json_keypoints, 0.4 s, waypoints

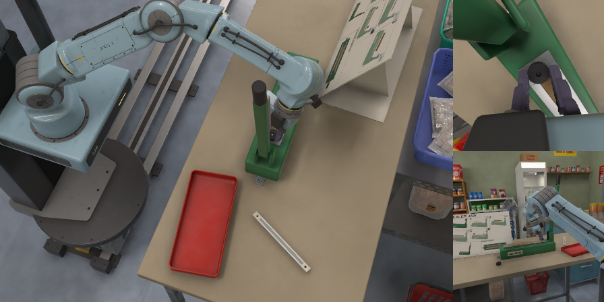R 673 68 94, -13 -31 -94, -91 41 0, 26. Base. Camera 823 -599 1329, -18 42 -89, 94 34 -3
{"arm": {"points": [689.3, 105.1, 207.6, 694.4, 58.8, 94.6, 652.2, 78.0, 94.3]}, "base": [0.0, 0.0, 0.000]}

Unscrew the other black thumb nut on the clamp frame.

{"arm": {"points": [650.7, 115.2, 208.2, 689.5, 90.9, 95.3, 653.1, 69.3, 95.4]}, "base": [0.0, 0.9, 0.000]}
